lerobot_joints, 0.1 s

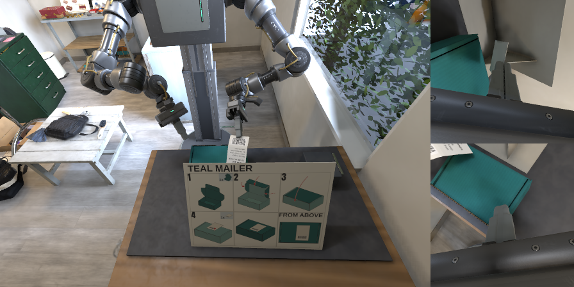R joints 57 17 -63 98 -66 -43 -83, 574 4 187, 44 43 -79, 70 -72 0, 0. L joints 51 37 -106 114 74 -63 -79, 582 214 192, 92 0 -38, 36 -36 86, 0. Torso joints 830. Base. Camera 1108 172 731, -67 -7 -74, -2 100 -7
{"right_j1.pos": 56.6, "right_j2.pos": 16.8, "right_j3.pos": -62.6, "right_j4.pos": 97.5, "right_j5.pos": -66.1, "right_j6.pos": -43.5, "right_j7.pos": -83.3, "right_grip.pos": 0, "left_j1.pos": 51.1, "left_j2.pos": 36.8, "left_j3.pos": -106.0, "left_j4.pos": 113.9, "left_j5.pos": 74.0, "left_j6.pos": -63.3, "left_j7.pos": -79.1, "left_grip.pos": 0, "t1.pos": 829.7, "forward.pos": 0.0, "left.pos": 0.0, "turn_left.pos": 0.0}

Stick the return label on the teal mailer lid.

{"right_j1.pos": 56.7, "right_j2.pos": 16.8, "right_j3.pos": -62.6, "right_j4.pos": 97.7, "right_j5.pos": -66.3, "right_j6.pos": -43.5, "right_j7.pos": -83.1, "right_grip.pos": 3, "left_j1.pos": 36.4, "left_j2.pos": 26.9, "left_j3.pos": -89.8, "left_j4.pos": 109.1, "left_j5.pos": 85.0, "left_j6.pos": -53.9, "left_j7.pos": -97.0, "left_grip.pos": 0, "t1.pos": 829.2, "forward.pos": 0.0, "left.pos": 0.0, "turn_left.pos": 0.0}
